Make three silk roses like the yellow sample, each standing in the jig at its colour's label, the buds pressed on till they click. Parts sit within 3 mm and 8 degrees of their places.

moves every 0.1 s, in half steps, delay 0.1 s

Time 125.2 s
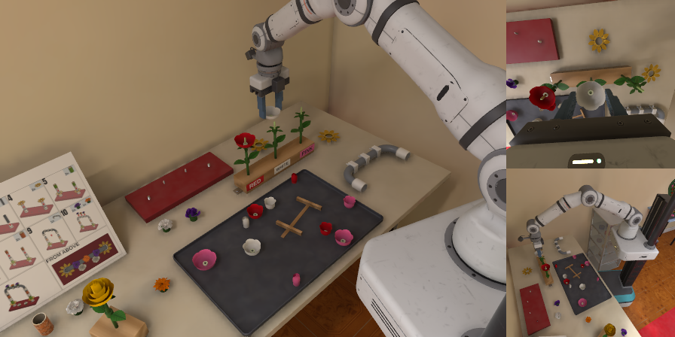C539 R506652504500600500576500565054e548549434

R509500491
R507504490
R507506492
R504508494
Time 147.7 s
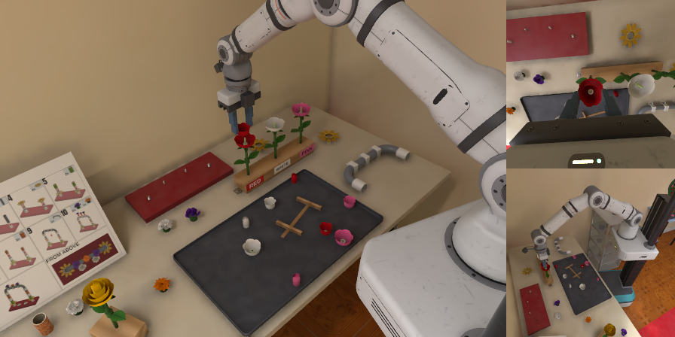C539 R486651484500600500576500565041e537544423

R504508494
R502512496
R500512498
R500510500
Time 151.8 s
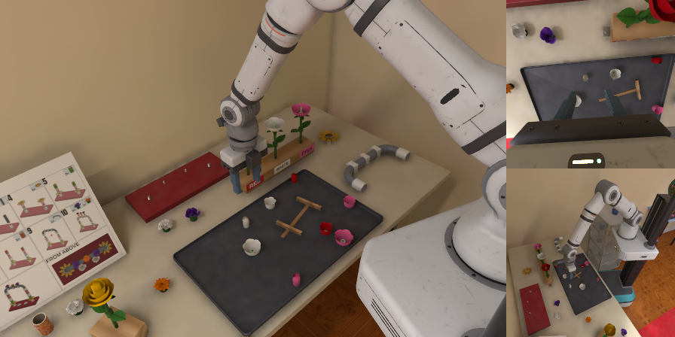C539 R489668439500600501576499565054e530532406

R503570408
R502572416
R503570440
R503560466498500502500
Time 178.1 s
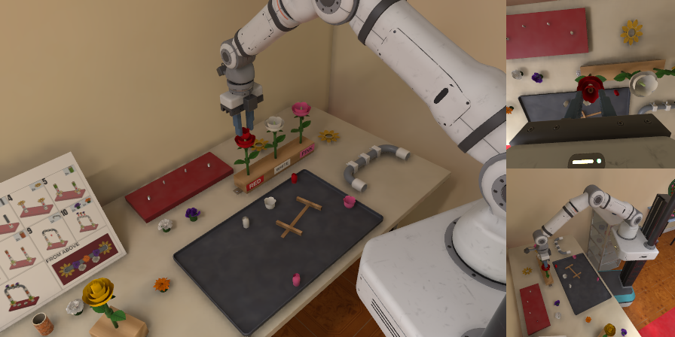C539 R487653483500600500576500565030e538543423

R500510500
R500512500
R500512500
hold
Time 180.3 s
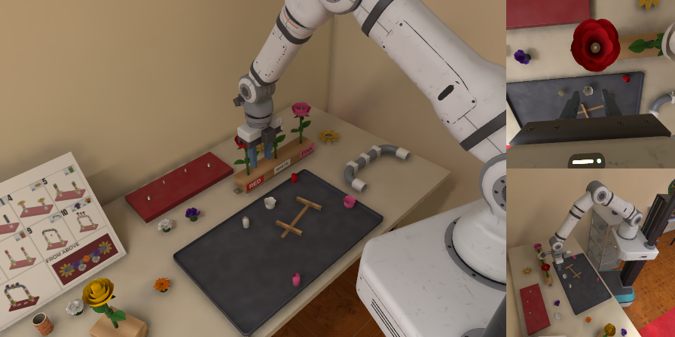C539 R498669464500600500576500565042e538538420

R522592454
R514582469
R507564483
R505536492
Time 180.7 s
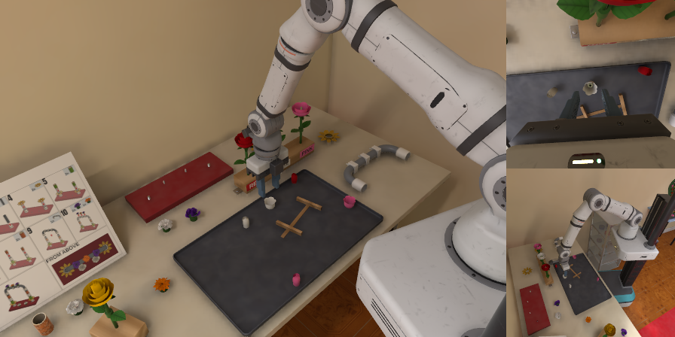C539 R502687456500600500576500565042e534546422

R502512498
hold
hold
R498512500
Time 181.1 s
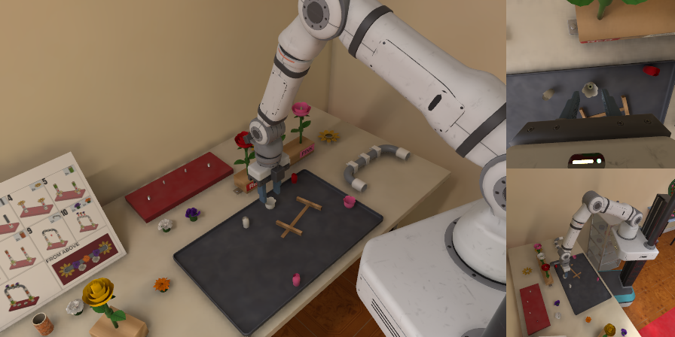C539 R503690455500600500576500565042e533549423

R498524500
R498528498
R500522498
hold
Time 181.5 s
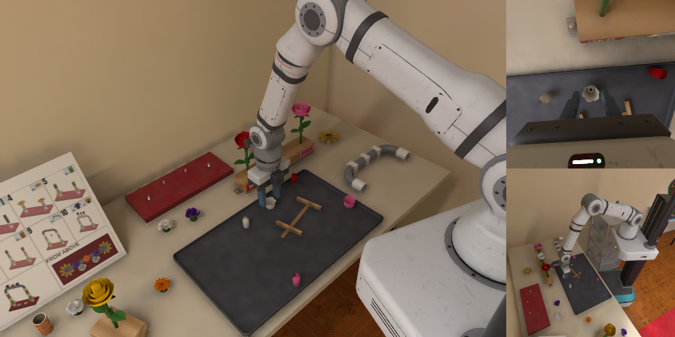C539 R502695455500600500576500565042e532552424

hold
hold
R500500500
R500500500500500500488
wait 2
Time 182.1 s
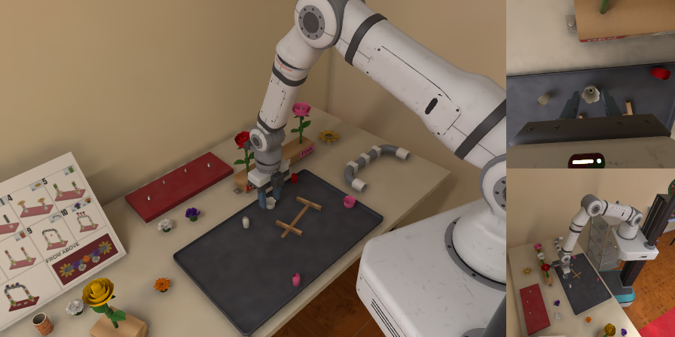C539 R502695455500600500576500565041e531554424

hold
hold
hold
hold
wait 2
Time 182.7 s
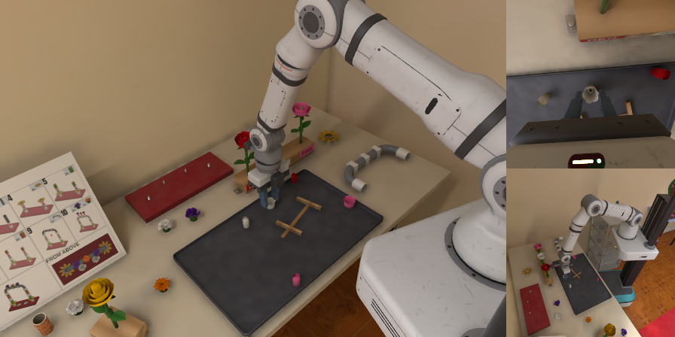C539 R503695455500600500576500565030e531554424

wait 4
R500470502
R500436504
R501408514
R504404524
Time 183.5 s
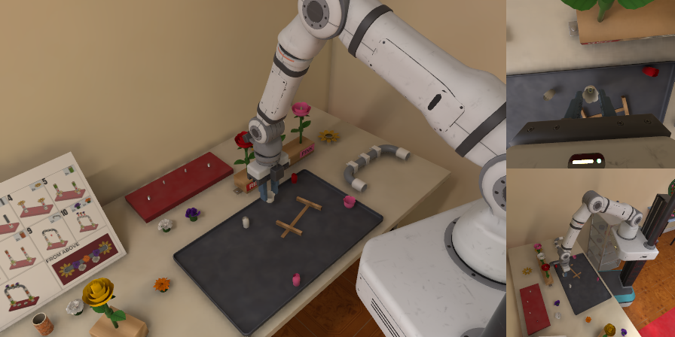C539 R502687455500600500576500565030e533549423

R505404542
R506410553
R505412561
R505414563
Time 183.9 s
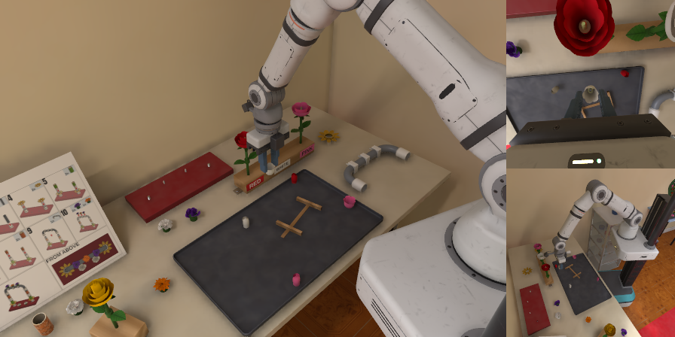C539 R503668464500600500576500565030e540537420

R505416567
R505422571
R506434581
R507452589
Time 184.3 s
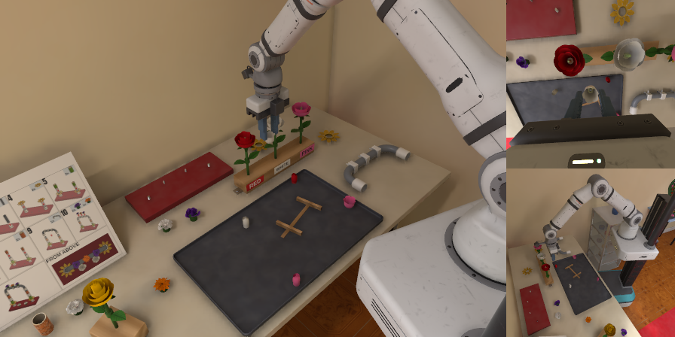C539 R504651479500600500576500565030e546532421

R509480597
R508502599
R508516583
R505516563
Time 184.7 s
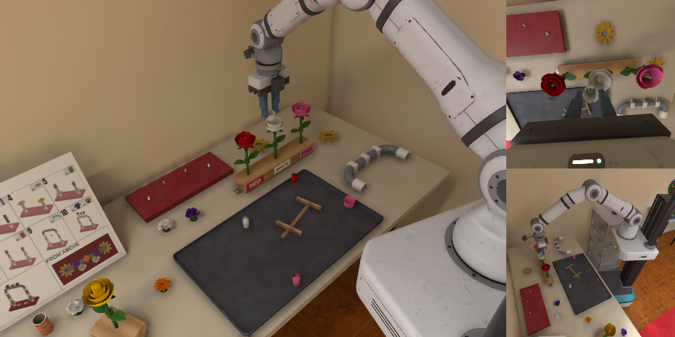C539 R506648498500600499576501565030e548540429

R502508532
R501502512
hold
hold
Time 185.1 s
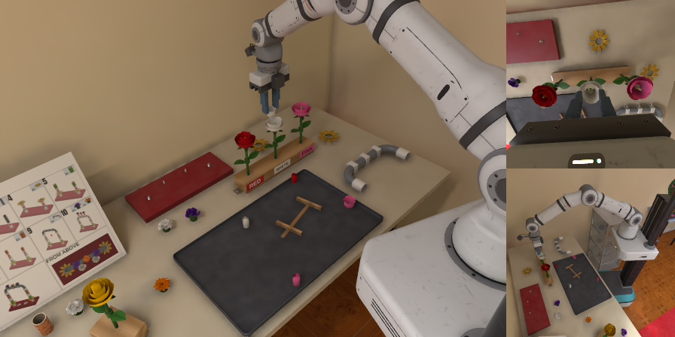C539 R506649504500600500576500565030e549548434

hold
R502500496
R505502492
R507502490
R509502491
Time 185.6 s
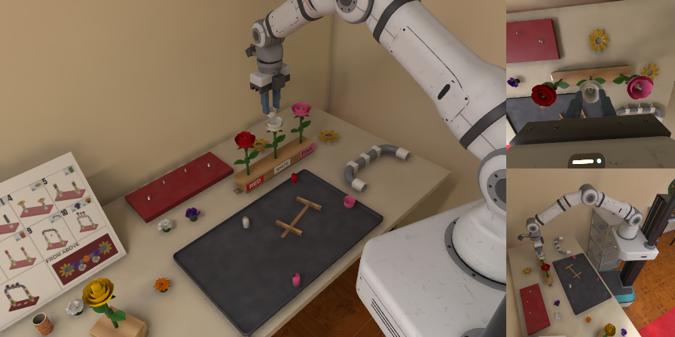C539 R507650504500600500576500565030e549547433

R509502491
R507504490
R505508492
R502510496
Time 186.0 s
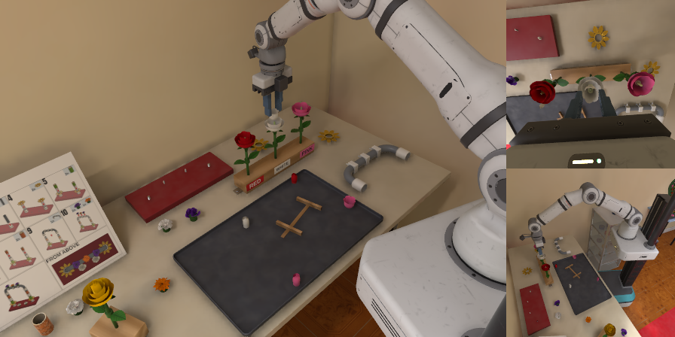C539 R508650502500600500576500565030e549545433

R502512500
R500512500
R500512500
R500510500
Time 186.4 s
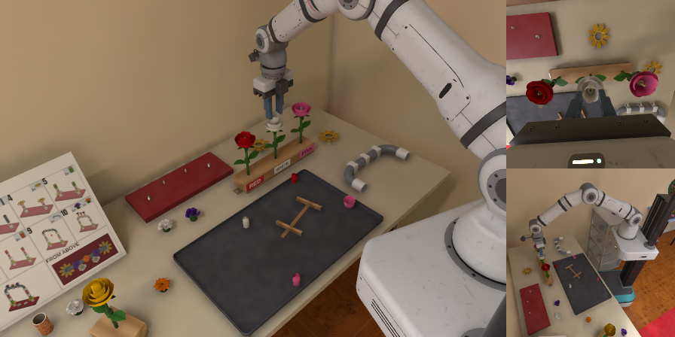C539 R509653502500600500576500565030e549546433

R500510500
R500512500
R500510500
hold
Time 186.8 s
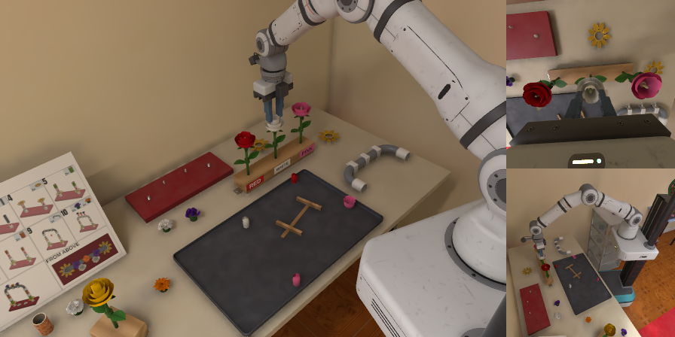C539 R508655502500600500576500565030e549547434

hold
R500500498500500500512
hold
hold
hold
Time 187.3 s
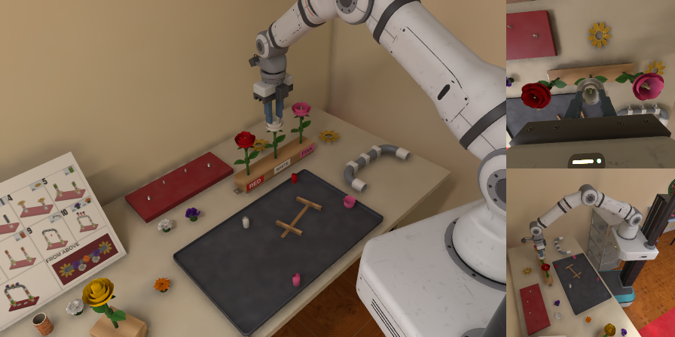C539 R508656501500600500576500565030e549548434

hold
hold
hold
hold
R511474489
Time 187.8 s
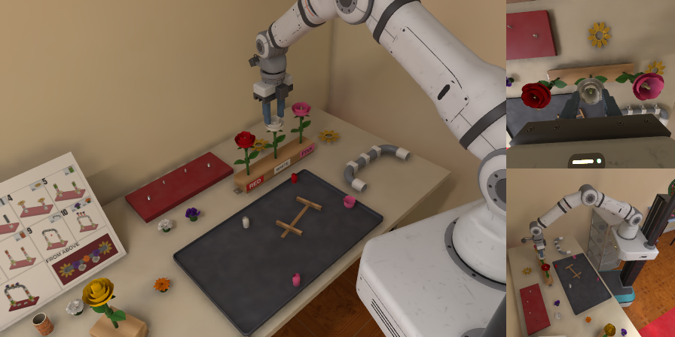C539 R508656501500600500576500565042e549548434

R526454476
R550472452
R567514433
R576544426
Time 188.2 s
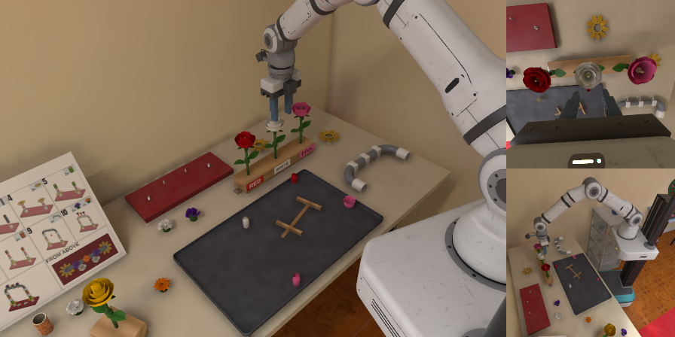C539 R516651495500600500576500565042e552539430

R576552426
R576554426
R574556427
R574556427
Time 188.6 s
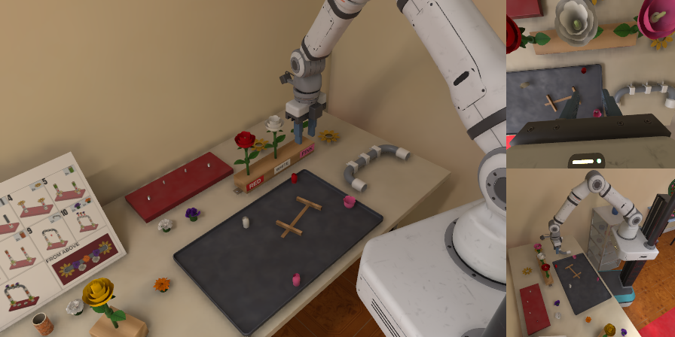C539 R531662479499600500576500565042e558531427

R574556427
R574556427
R574558427
R572562429
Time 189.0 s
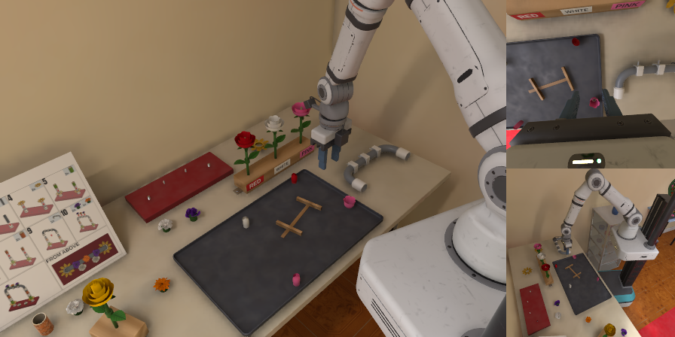C539 R548675463499600500576500565042e563531430

R565566435
R546566453
R526560474
R509538489
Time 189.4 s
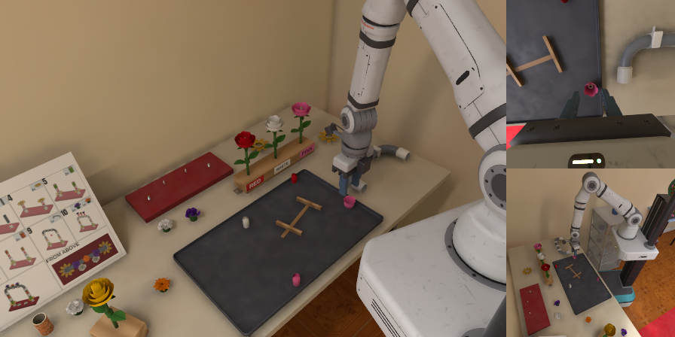C539 R558688453500600500576500565042e565538436

R502514496
hold
hold
R500512500
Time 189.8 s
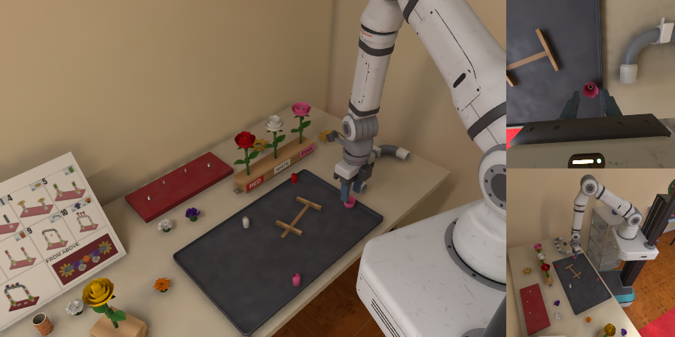C539 R559690452500600500576500565042e565540437

R500524500
R500526500
R498520500
hold
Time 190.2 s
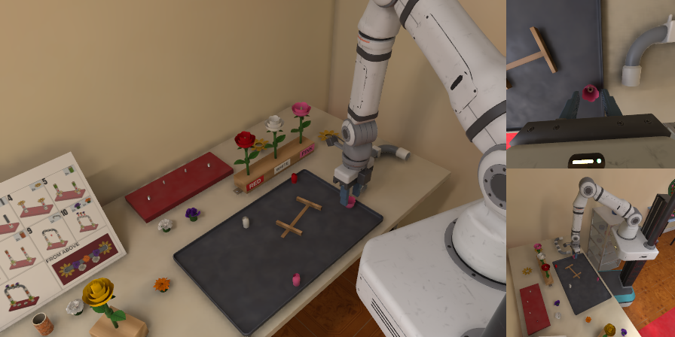C539 R558695452500600500576500565042e564544439

hold
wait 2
R500500500500500500487
hold
hold
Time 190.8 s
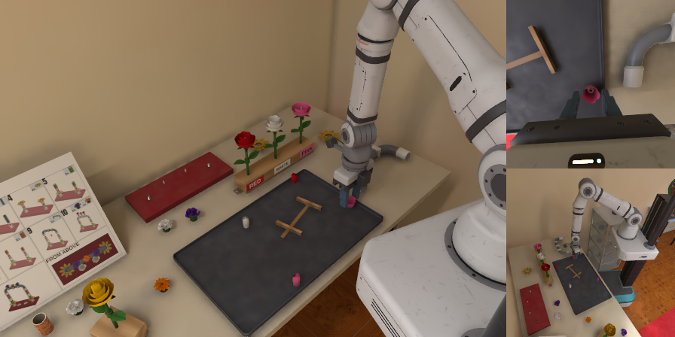C539 R558695452500600500576500565042e564544439

hold
hold
hold
hold
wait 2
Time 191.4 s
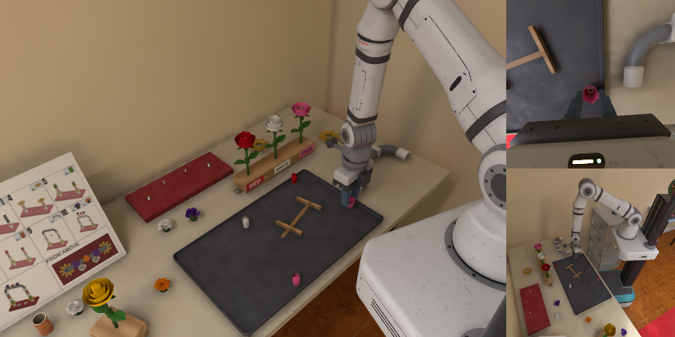C539 R558695452500600500576500565030e564544439

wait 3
R500466502
R497430508
R490408525
R480408547
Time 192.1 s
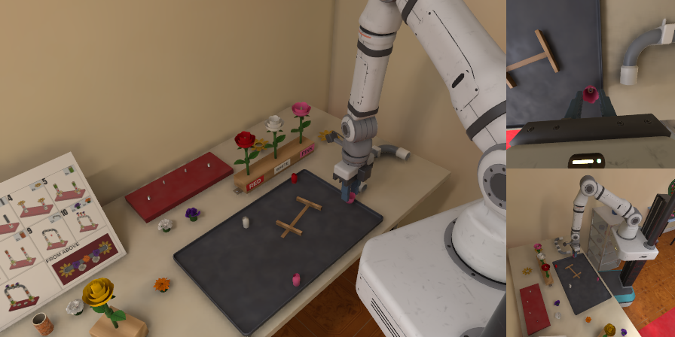C539 R558689453500600500576500565030e565538436

R470420572
R463432585
R461442591
R459444593
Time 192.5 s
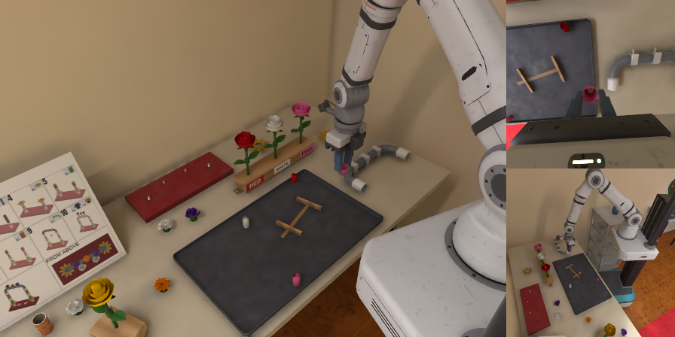C539 R553672466500600500576500565030e567529430

R459444593
R461444593
R461444593
R461444593
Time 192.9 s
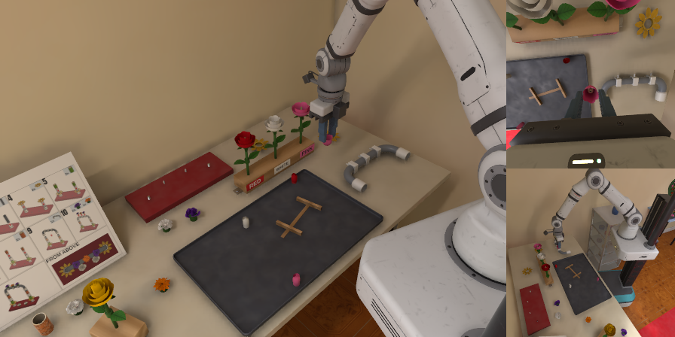C539 R544660485500600500576500565030e566530430

R461444593
R461450593
R458464597
R458482599
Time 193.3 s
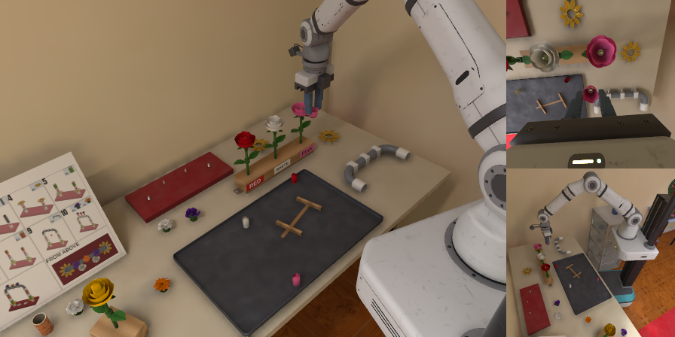C539 R536649504500600499576501565030e564536434

R463504585
R473516564
R485514533502500500500
R495504512
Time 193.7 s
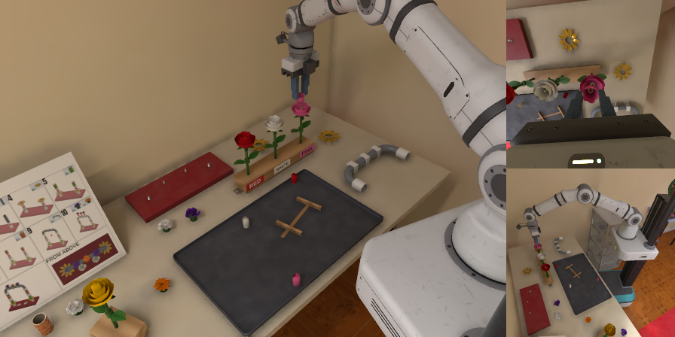C539 R528649522500600499576501565030e560554442

hold
hold
hold
hold
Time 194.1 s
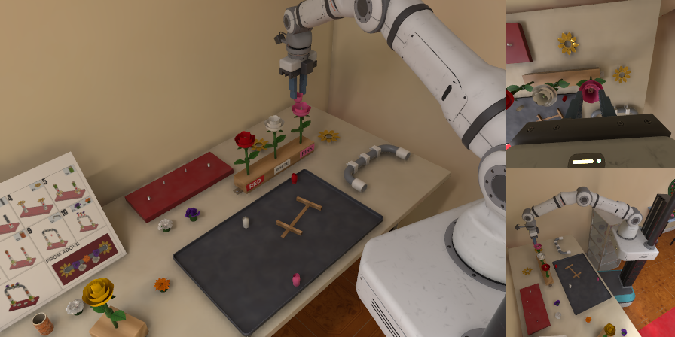C539 R528649523500600500576500565030e560556443

R504500496
R507500492
R509502491
R507502490
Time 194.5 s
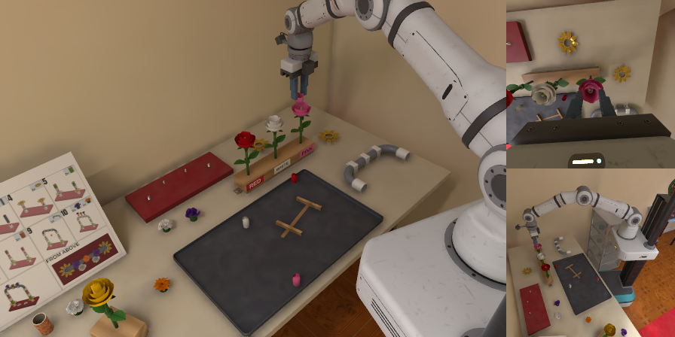C539 R529649522500600500576500565030e560555443

R507504490
R506504494
R506508494
R504510496
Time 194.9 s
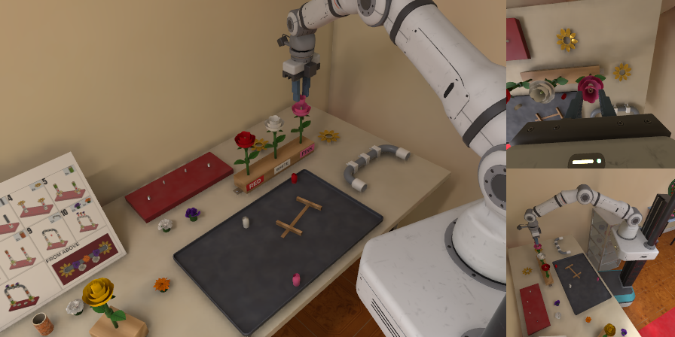C539 R530651521500600500576500565030e561553442

R500510498
R500512500
R500512500
R500512500
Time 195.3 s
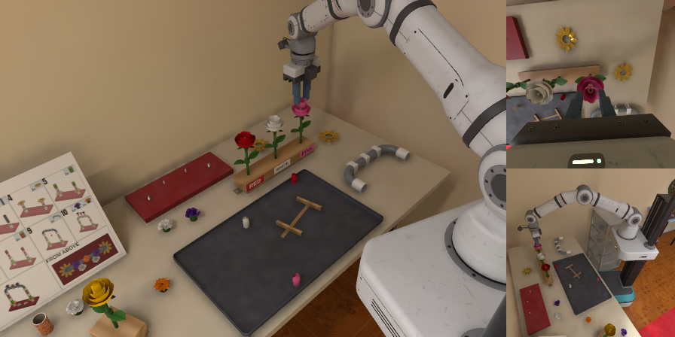C539 R530653520500600500576500565030e561554442

R500512500
R500512500
R500510500
hold
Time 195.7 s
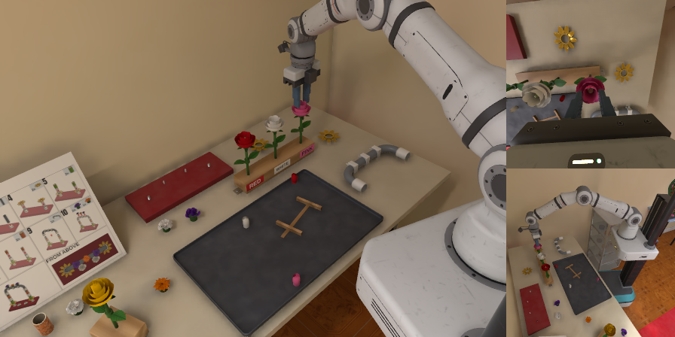C539 R530656520500600500576500565030e561555443

hold
hold
R500498498
R500498498500500500512
hold
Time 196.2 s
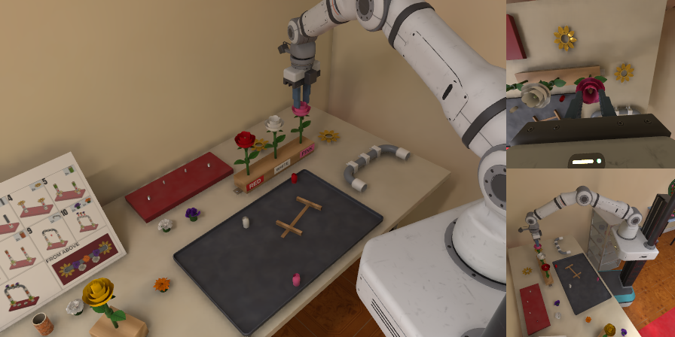C539 R530656520500600500576500565030e561555443

R500500500
hold
hold
hold
R499476488500500500497
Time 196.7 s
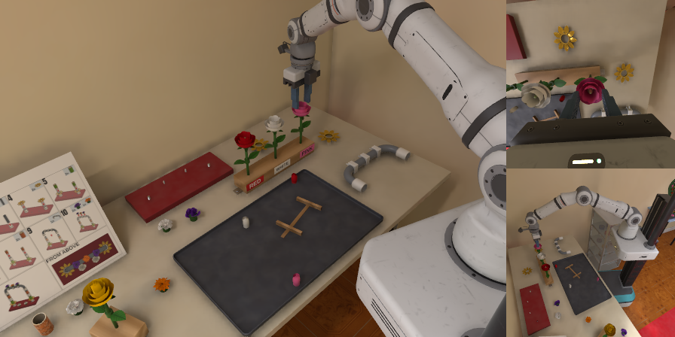C539 R530656520500600500576500565042e561555443

R494456473500498500500
R488460443
R482490416500496500500
R479522406500494500500
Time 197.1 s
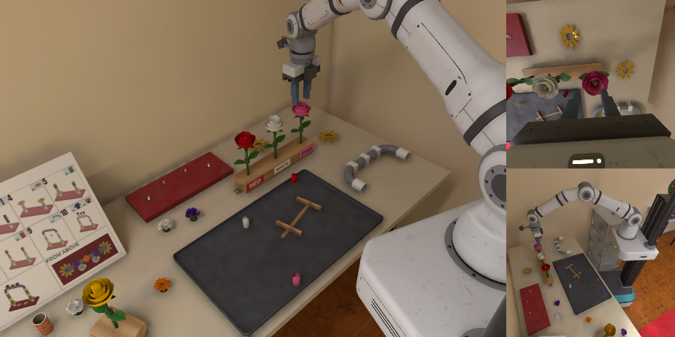C539 R529650515500600500575500566039e561547439

R481544410500494500500
R484564423498494500500
R487576435498494500500
R486584443500494500500
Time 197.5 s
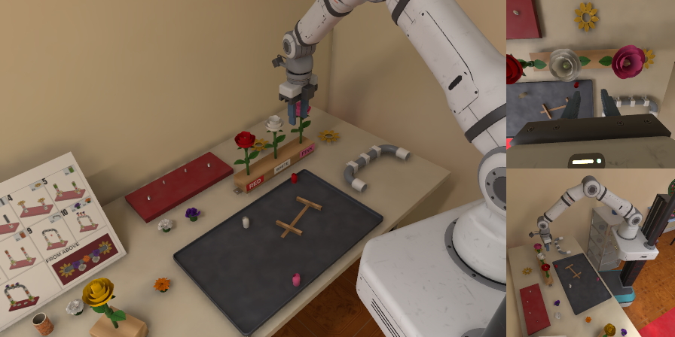C539 R525658497500600500573500569039e557539433

R488588447500496500500
R490590451500496500500
R491590459500496500500
R496578474500496500500
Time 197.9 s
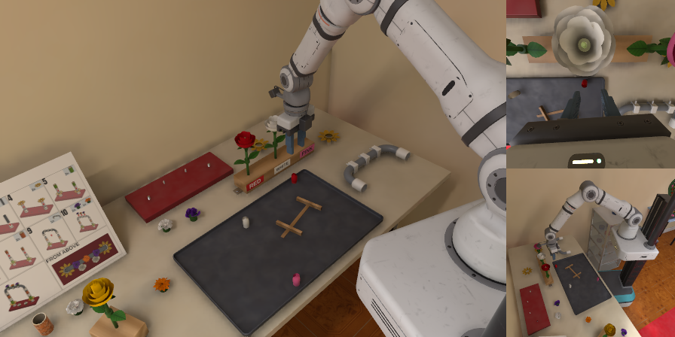C539 R523678484500600500570500572039e550547435

R499560484
R498532494
R498512498
hold
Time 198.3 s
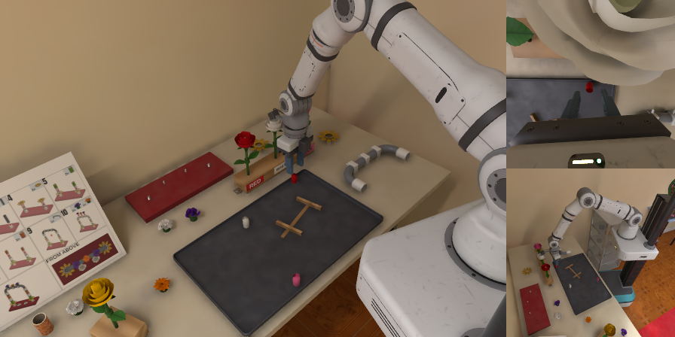C539 R522688482500600500569500572039e549553436

hold
hold
hold
R500514498500500500497
R498530498
